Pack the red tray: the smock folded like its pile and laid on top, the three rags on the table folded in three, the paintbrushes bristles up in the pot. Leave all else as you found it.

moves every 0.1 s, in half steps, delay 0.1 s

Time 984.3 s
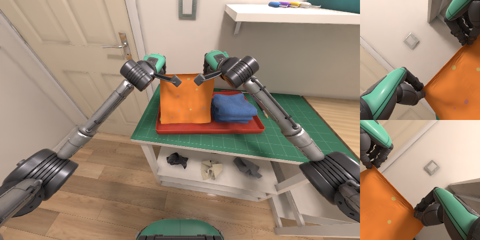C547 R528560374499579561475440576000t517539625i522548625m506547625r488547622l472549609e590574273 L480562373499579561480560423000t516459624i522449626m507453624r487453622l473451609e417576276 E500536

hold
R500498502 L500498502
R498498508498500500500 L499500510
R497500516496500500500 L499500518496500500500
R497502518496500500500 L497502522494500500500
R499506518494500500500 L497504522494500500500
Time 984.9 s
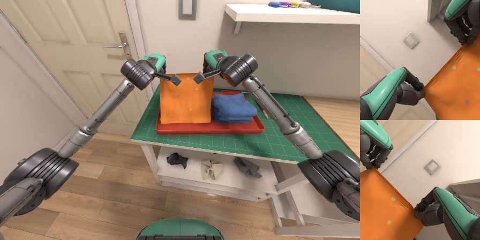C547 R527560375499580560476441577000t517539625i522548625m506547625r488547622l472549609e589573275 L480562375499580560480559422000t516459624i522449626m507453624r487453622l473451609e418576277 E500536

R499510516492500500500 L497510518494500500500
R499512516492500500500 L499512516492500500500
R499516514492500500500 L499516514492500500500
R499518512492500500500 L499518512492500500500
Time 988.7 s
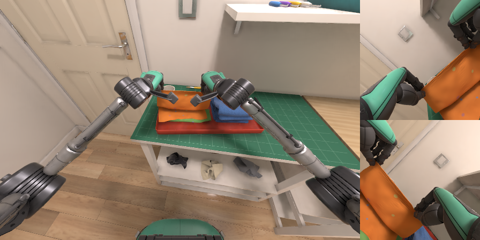C547 R526575360500585553475449582000t517539624i522548625m506547625r488547622l472549609e594579266 L478573359500585553480552417000t516459624i522449626m507453625r487453622l473451609e411580268 E500536

R497524476496500500500 L499524476496500500500
R499526478494500500500 L499524480494500500500
R501528482492500500500 L499526482492500500500
R499528486488500501500 L499528486488500501500
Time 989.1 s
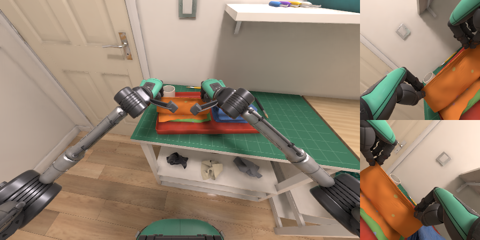C547 R525581354500587549475452584000t517539624i522548625m506547625r488547622l472549609e595581262 L477579354500587549480548415000t516459624i522449626m507453625r487453622l473451609e409583264 E500536

R499530490486500501500 L499530490486500501500
R500530492484500501500 L500530494484500501500t503469485
R500520496 L500518496
R500506498496500500500 L500504498496500500500
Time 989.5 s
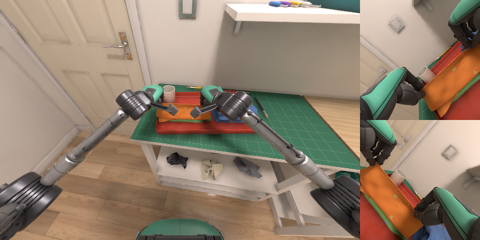C547 R525586352500591541475460588000t517539624i522548625m506547625r488547622l472549609e595581261 L477585352500591541480540411000t516459624i522449626m507453625r487453622l473451609e409583263 E500536

hold
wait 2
L500500500
R500490504502500500500 L500492504502500500500
R503476510506500500500 L503478510506500500500
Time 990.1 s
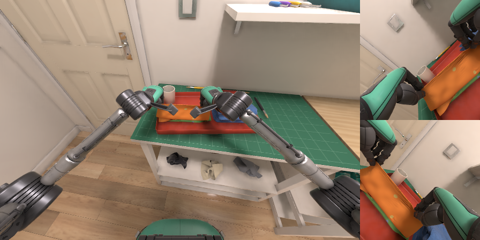C547 R525586352499591541475460588000t517539624i522548625m506547625r488547622l472549609e595581262 L477585352500591541480540410000t516459624i522449626m507452625r487453622l473451609e409583264 E500536

R503466514510500499500 L503468514510500499500
R505464516510500499500 L503466516512500499500
R505462516510500499500 L503464514512500499500
R505462512510500499500 L503464512510500499500e501488514
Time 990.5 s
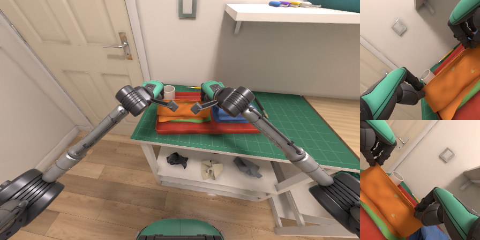C547 R526581355499589546475455586000t517539624i522548625m506547625r488547622l472549609e595580263 L478580355500589546480545413000t516459624i522449626m507452625r487453622l473451609e410582265 E500536

R504462508512500499500 L505464510510500499500
R504460506512500499500 L504464506512500499500
R502460504512500499500 L504462504512500499500
R502460502512500499500e506488506 L502460502510500499500
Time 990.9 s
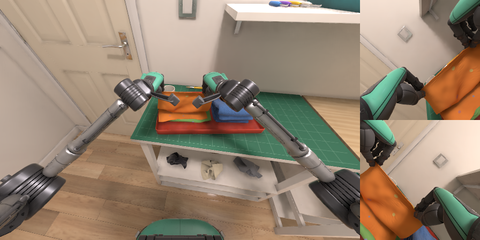C547 R527572358499585553475449582000t517539624i522548625m506547625r488547622l472549609e595579264 L479572357500585553480552417000t516459624i522449626m507453625r487453622l473451609e411580267 E500536

R504460500510500499500 L502460500510500499500
R504460498510500499500 L504462498512500499500
R504462494510500499500 L504464496510500499500
R501462490508500500500 L502464492508500500500
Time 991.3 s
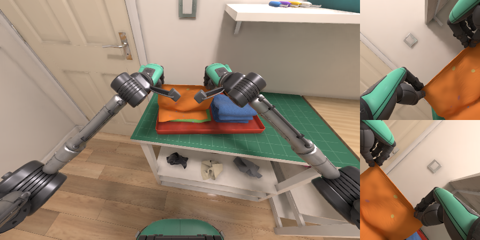C547 R527563358499580560475442577000t517539624i522548625m506547625r488547622l472549609e596577266 L479563358500580560480559422000t516459624i522449626m507453625r487453622l473451609e411579270 E500536

R501462486506500500500 L501464486506500500500
R501462484504500500500 L501464482506500500500
R501462480504500500500 L501466480
R501464480504500500500 L501466478504500500500
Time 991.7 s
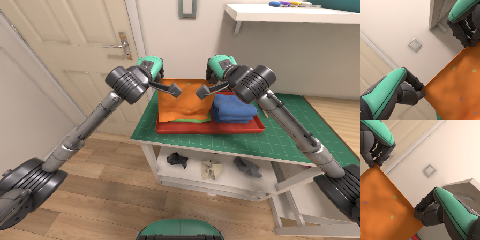C547 R528556356499578563475439575000t517539624i522548625m506547625r488547622l472549609e596576266 L480556356500577563480562424000t516459624i522449626m507453625r487453622l473451609e412578270 E500536

R501466478504500500500 L501466478504500502500
R501464480504500500500 L501466480504500502500
R501464480504500500500 L499466480504500500500e497486510
R501464480504500500500 L499466480
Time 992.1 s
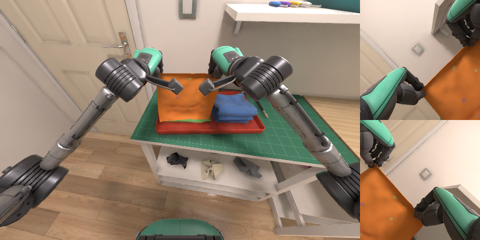C547 R528548352499576565475437573000t517539624i522548625m506547625r488547622l472549609e597574267 L480549351499576565480564426000t516459624i522449626m507453625r487453622l473451609e412577272 E500536

R501472482 L499474484502500500500
L502486492
R500496498
L500500500
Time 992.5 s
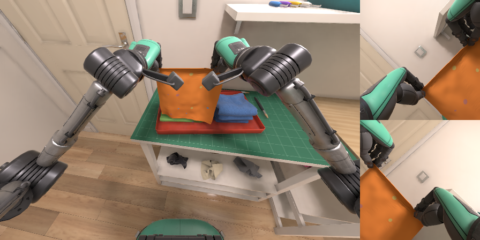C547 R528543348499575567475435572000t517539624i522548625m506547625r488547622l472549609e597572269 L480544348499575567480565427000t516459624i522449626m507453625r487453622l473451609e412575274 E500536

hold
hold
R500500500502500500500
hold
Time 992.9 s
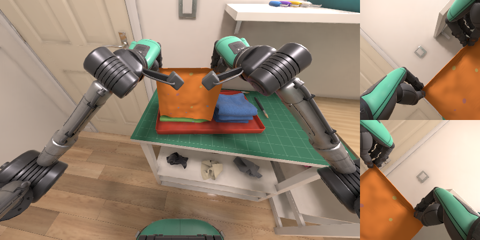C547 R528543349499575567475435572000t517539624i522548625m506547625r488547622l472549609e597572269 L480544348499575567480565427000t516459624i522449626m507453625r487453622l473451609e412575274 E500536

hold
hold
hold
hold
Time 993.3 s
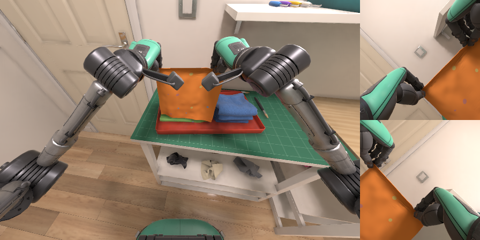C547 R528543349499574567475435572000t517539624i522548625m506547625r488547622l472549609e597573268 L480544348499575567480565427000t516459624i522449626m507453625r487453622l473451609e412575274 E500536

hold
hold
hold
R500498498
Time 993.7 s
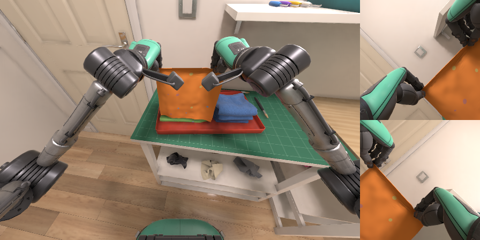C547 R528543349499574567475435572000t517539624i522548625m506547625r488547622l472549609e597573268 L480544348499575567480565427000t516459624i522449626m507453625r487453622l473451609e412575274 E500536

hold
hold
hold
hold
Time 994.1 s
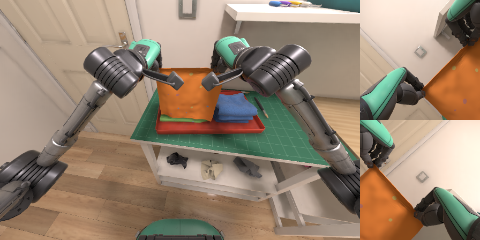C547 R528543348499574567475435572000t517539624i522548625m506547625r488547622l472549609e597572268 L480544348499575567480565427000t516459624i522449626m507453625r487453622l473451609e412575274 E500536

hold
hold
hold
hold
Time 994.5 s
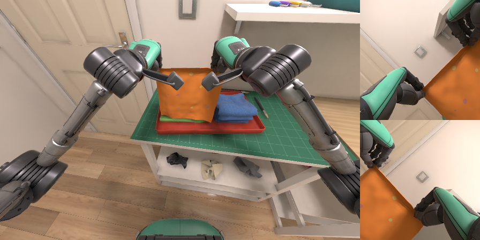C547 R528543349499574567475435572000t517539624i522548625m506547625r488547622l472549609e597572268 L480544348499575567480565427000t516459624i522449626m507453625r487453622l473451609e412575274 E500536

hold
hold
hold
R502504500 L501504488
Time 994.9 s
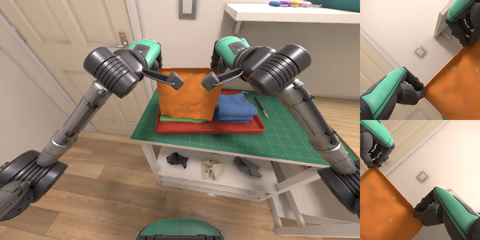C547 R528543349499574567475435572000t517539624i522548625m506547625r488547622l472549609e597572268 L480544348499575567480565427000t516459624i522449626m507453625r487453622l473451609e412575274 E500536

R504508500 L503508478
R506510502 L505512474
R504512502 L505514480
R504516506 L503518490
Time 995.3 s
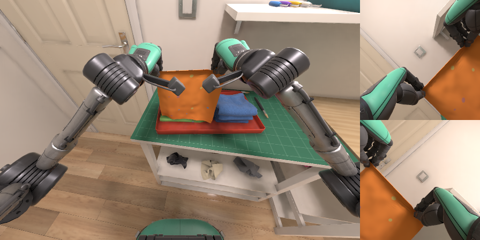C547 R529545349499574567475435572000t517539624i522548625m506547625r488547622l472549609e598573267 L481546344499575567480565427000t516459624i522449626m507453625r487453622l473451609e412577272 E500536

R503518510 L502522502
R501518516 L501518514
R501516520e500498500 L499516522
R501512522 L499512526
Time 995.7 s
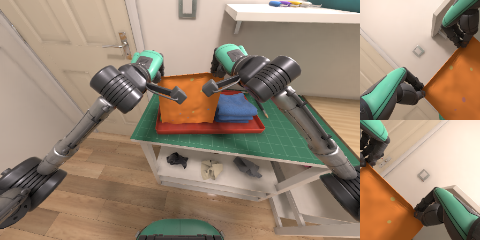C547 R529548351499574567475435572000t517539624i522548625m506547625r488547622l472549609e598574266 L482550346499575567480565427000t516459624i522449626m507453625r487453622l473451609e411578270 E500536

R503510522 L501510528
R503510522 L502508530
R501508522 L502508530
R501508524 L499508528
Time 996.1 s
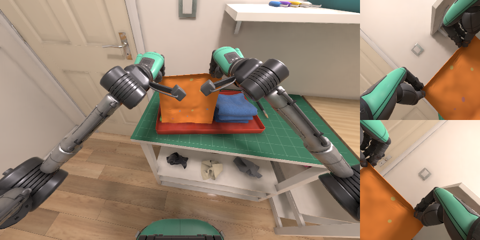C547 R529551356499574567475435572000t517539624i522548625m506547625r488547622l472549609e598574267 L482552352499575566480565427000t516459624i522449626m507453625r487453622l473451609e412578271 E500536

R501508524 L499508528
R501508522498500500500 L500508530
R501508522 L502508530498500500500
R501508524498500500500 L500508530
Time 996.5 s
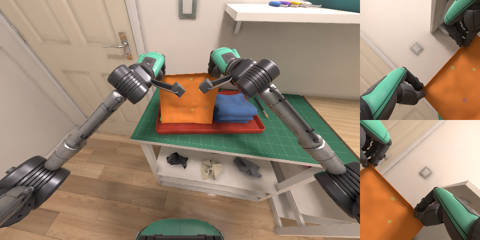C547 R529553361499575567475435572000t517539624i522548625m506547625r488547622l472549609e596574268 L481554357499575566480565427000t516459624i522449626m507453625r487453622l473451609e413578272 E500536

R501510524 L500508530
R501508524498500500500 L499508528498500500500e500492508
R499508524498500500500 L499508528
R499508524498500500500 L500510530498500500500
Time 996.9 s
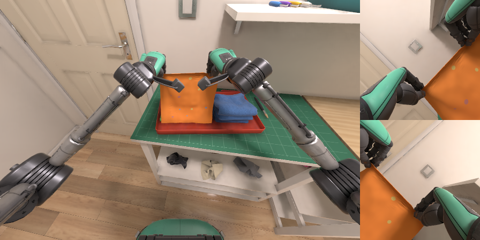C547 R529555366499576565475437573000t517539624i522548625m506547625r488547622l472549609e594574269 L481556364499576565480564426000t516459624i522449626m507453625r487453622l473451609e414577273 E500536

R501510522496500500500 L501512528496500500500
R501512524494500500500 L499512528494500500500
R499512524494500500500 L499512528494502500500
R499512524494500500500 L499512528494500500500
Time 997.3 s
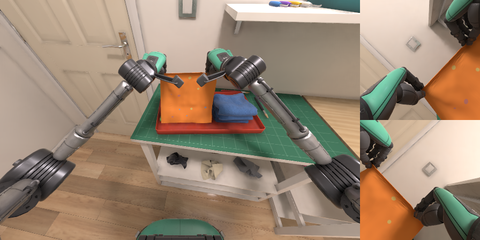C547 R529558371499578562475439576000t517539624i522548625m506547625r488547622l472549609e591574273 L481559371499578562480561423000t516459624i522449626m507453625r487453622l473451609e416575276 E500536

R499514524494500500500 L499514526494500500500
R499516522492500500500 L499516524492500500500
R499518520492500500500 L499518522492500498500
R499522518490500501500 L499520520490500499500
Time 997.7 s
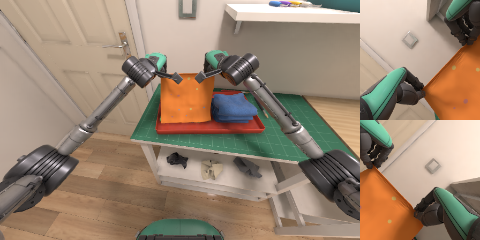C547 R528561376499581558475444579000t517539624i522548625m506547625r488547622l472549609e589573275 L480563376499582558480556420000t516459624i522449626m507453625r487453622l473451609e418574278 E500536

R499524518490500501500 L499522518490500501500
R499524518490500501500 L499522516490500501500
R499522516490500501500 L499522514490500501500
R501514510 L499514510
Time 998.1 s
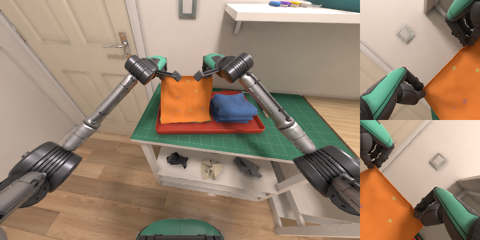C547 R528566380499586552475450583000t517539624i522548625m506547625r488547622l472549609e586572277 L480568380500586551480550416000t516459624i522449626m507453625r487453622l473451609e420573279 E500536

hold
hold
hold
hold
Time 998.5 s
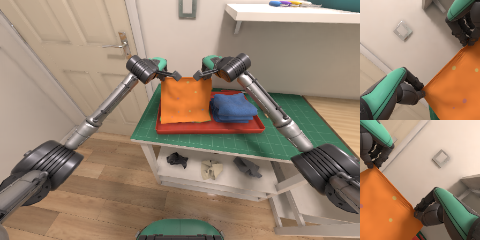C547 R528568381499586550475451583000t517539624i522548625m506547625r488547622l472549609e586572277 L480569381500587550480549415000t516459624i522449626m507453625r487453622l473451609e421573280 E500536

hold
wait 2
R499504486 L497502486
R499508474 L497504472
R498510468e517506483 L496506466
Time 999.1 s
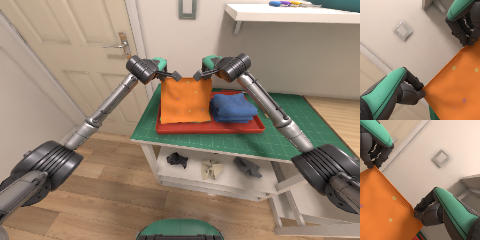C547 R528568380499586551475451583000t517539624i522548625m506547625r488547622l472549609e586572277 L480569379500587550480549415000t516459624i522449626m507453625r487453622l473451609e420573279 E500536

R500506468 L498504466
R498506468 L498504468
R498506470 L498506468502500500500e481506485
R498506470502500500500 L498506468
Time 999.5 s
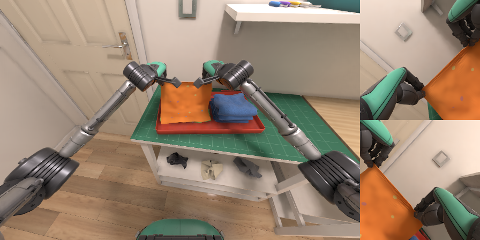C547 R528570373499586551475451583000t517539624i522548625m506547625r488547622l472549609e590574273 L480570373500586550480549415000t516459624i522449626m507453625r487453622l473451609e417576276 E500536

R498508470 L498506466502500500500
R500510470 L498508468
R498512470502500500500 L498512470
R498516470 L496514470502500500500
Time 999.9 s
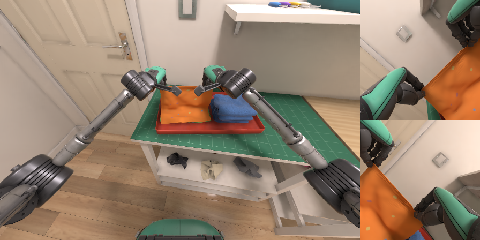C547 R528572366499585552475450583000t517539624i522548625m506547625r488547622l472549609e593577268 L480572365500586552480551416000t516459624i522449626m507453625r487453622l473451609e413579271 E500536

R499516472 L496514470
R499516474 L498514470
R499518474 L499516472
R499520474 L499518474498500500500
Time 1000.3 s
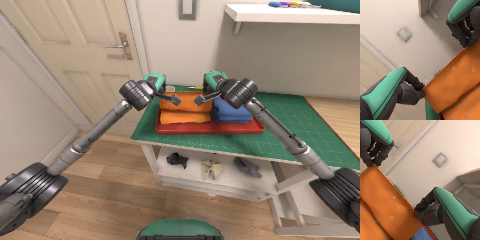C547 R528575360499585553475449582000t517539624i522548625m506547625r488547622l472549609e596579264 L480576359500585553480552417000t516459624i522449626m507453625r487453622l473451609e411582267 E500536

R499520476496500498500 L497520476496500500500
R497522476 L497522476
R499524478496500500500 L497522478496500500500
R499526482492500500500 L499524482492500500500
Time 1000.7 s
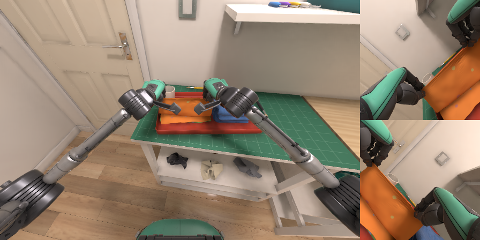C547 R528579356499586551475450583000t517539624i522548625m506547625r488547622l472549609e597580261 L480579354500586551480550416000t516459624i522449626m507453625r487453622l473451609e410583264 E500536

R501526488488502501500 L499526486488500501500
R500530492484500501500 L499528490486500501500
R500528494484500501500 L500528492484500503500
R500516496 L500518496
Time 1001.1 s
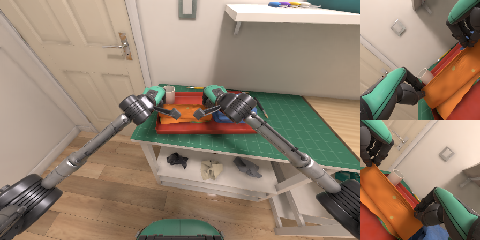C547 R528586352499590543475458587000t517539624i522548625m506547625r488547622l472549609e597581259 L479586351500590544480543412000t516459624i522449626m507452625r487453622l473451609e410584263 E500536

L500506498496500500500
hold
hold
R500502498490500501500 L500502498490502501500e499492510
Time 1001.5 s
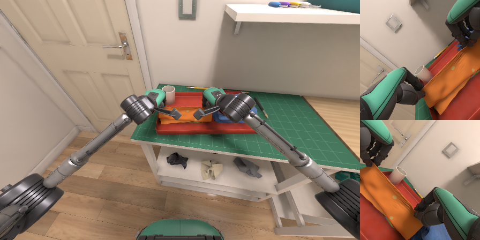C547 R528588352499591541475460588000t517539624i522548625m506547625r488547622l472549609e597581260 L480588350500591541480540410000t516459624i522449626m507452625r487453622l473451609e410584263 E500536

R500506498480500501500 L500504498482502501500
R500506508476500501500 L498504508476500501500
R501506516474500501500 L499504518474500501500
R501506522474500499500 L501504524474500501500
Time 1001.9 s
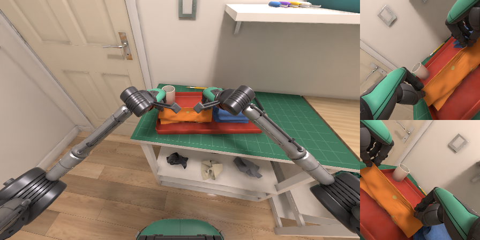C547 R528589352499596528475472593000t517539624i523549625m506547625r488547622l472549609e595580263 L479589351500596528480527406000t516459624i522449626m507452625r487453622l473451609e411582266 E500536

R501508524476500501500 L501506526476500501500
R501510524480500501500 L499510526480500501500
R501512524482500501500e485484529 L499512526482500501500
R501514522484500501500 L501514524484500501500
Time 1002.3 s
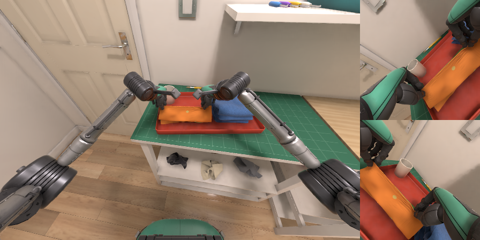C547 R527592357499599510475490596000t517540624i523549625m506547625r488547622l472549609e589576272 L479591356500600510480510403000t516458624i522449626m507452625r487453622l473451609e417579274 E500536

R501516522484500501500 L501514524484500501500
R501518520482500501500 L499518522484500501500
R501518520482500501500 L499518520482500501500
R501520518482500501500 L499520518482500501500
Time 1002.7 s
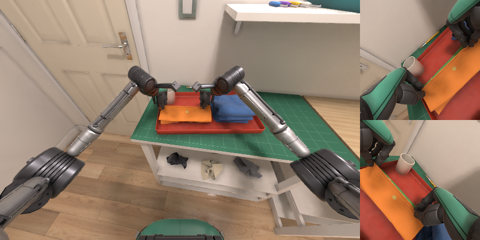C547 R527595360499600499475501597000t517540624i523549625m506547625r488547622l472549609e586575275 L479595360500600499480499402000t516458624i522449626m507452625r487453622l473451609e421577277 E500536

R501522516482500499500 L501522518482500501500
R501522516484500499500 L501522516482500501500
R501522514484500501500 L501520514484500501500
R500514508490500501500 L498512508490500501500
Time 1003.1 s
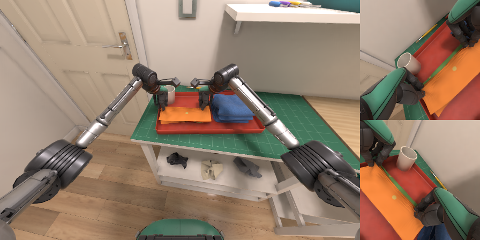C547 R527600364500599484475515596000t517540624i523549625m506547625r488547622l472549609e579572281 L479600363500599484480484403000t516458624i522449626m507452625r487453622l473451609e427573282 E500536

hold
L500498500
L500498500
hold
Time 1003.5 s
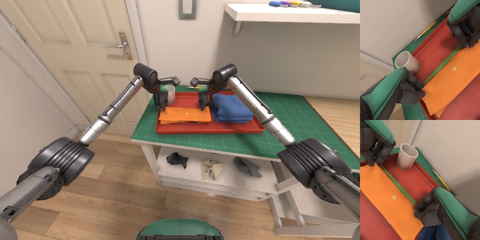C547 R527601364500599483475517595000t518540624i523549625m506547625r488547622l472549609e579571281 L479601364500598482480483404000t516458624i522449626m507452625r487453622l473451609e428573282 E500536

hold
Rt502529485 Lt503471485i497519491
Rt500520490i497490495m498498497r499505501l499505501 Lt502481490i497511495m498503497r500495500l499495501
Rt498501498i499508501m499511500r500512501l499512501 Lt500500498i499496499m498491500r500488500l498486501
Rt498487500i500516500m499517501r500515500l500518500 Lt500515500i500487500m498485500r500480500l499483500
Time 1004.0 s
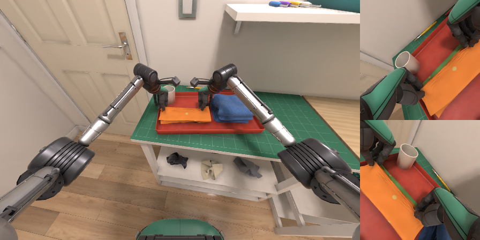C547 R527601364500599483475516595000t517541623i521552626m504550624r487552622l471554610e579571281 L479601364500598482480483404000t515458623i521446626m505451624r487448622l472445610e427573282 E500536

Rt498483501i500517499m500514500r500518501 Lt500518501i500485499m499480501l501485499
Rm499512500r500510499l501506499 Lt499517501i500487499m499485500r500490500l501492499
Rt500494501i499505500r500506499l501504499 Lt500506501i500495500m500493501l501495500
Rm500504501
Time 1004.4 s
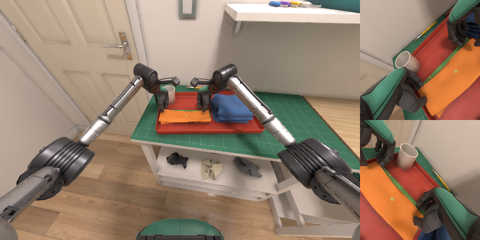C547 R527601364500599483475517595028t515525624i521569625m504567625r487567622l472567609e579571281 L479601364500598482480483404030t515475624i521431625m504431625r487432622l472431609e427573282 E500536

Rt500501500l500503500 Lm500501500
Rt500501500 Lt500499500m500501500
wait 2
R500482498 L500482498
R500466496 L500466498
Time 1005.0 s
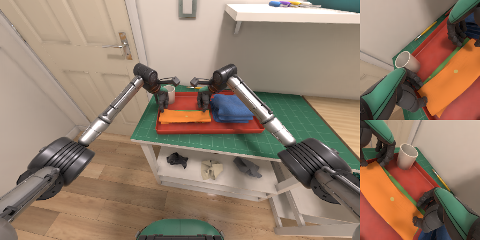C547 R527601364500599483475517595028t515526624i521568625m504568626r487569621l472570609e579571281 L479601364500598482480483404028t515474625i521432626m504432625r487432622l473429609e427573282 E500536

R500456494502500500500 L500456494504500500500
R499460490506500500500t500499500i500501500m500501500r500501500l500501500 L499460490506500500500t500501500i500499500m500499500r500499500l500499500
R499460484512500499500 L499460484512500499500
R499462480518498499500t500498500i500502500m500502500r500502500l500502500 L499462480518502499500t500502500i500498500m500498500r500498500l500498500
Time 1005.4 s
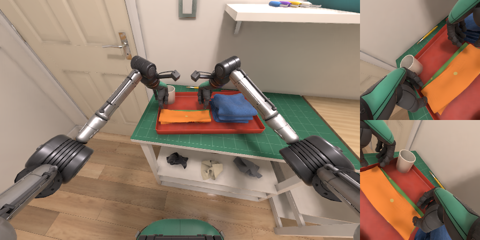C547 R527592363500599486475513596028t515525624i521569625m504569626r487569621l472571609e581570281 L479592363500599486480486403029t515475625i521431626m504432625r487431622l473429609e426571283 E500536

R499462476520498499500t500498500 L499464476520502499500e467508486
R497464474522498499500t500498500i500502500m500502500r500502500l500502500 L497464476522502499500t500502500i500498500m500498500r500498500l500498500
R499464474522500499500t500498500l500502500 L499464474522502499500
R499468474518498499500 L499466476520502499500
